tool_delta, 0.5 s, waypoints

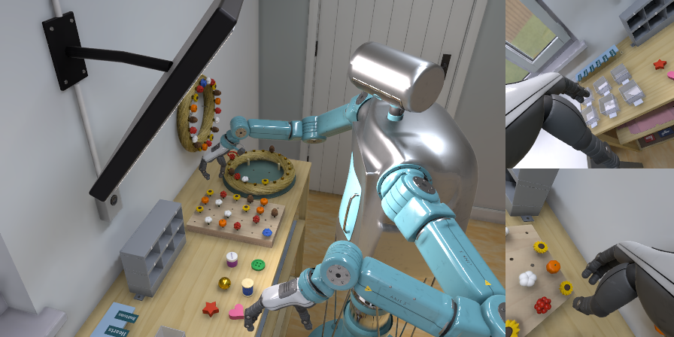R -156 930 1340, 0 100 0, -100 0 -7, 33, tips 14 23 124, 24 71 126, 6 71 126. L 50 753 547, 0 100 0, 100 0 -7, 96, tips 15 12 123, 21 -106 124, 4 -106 125. Base. Camera 1026, 0 56 83, 100 1 0

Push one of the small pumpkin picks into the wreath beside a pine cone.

R557538551500501494500t500500500i499501500m500500500 L500500500500500500500 B500500500
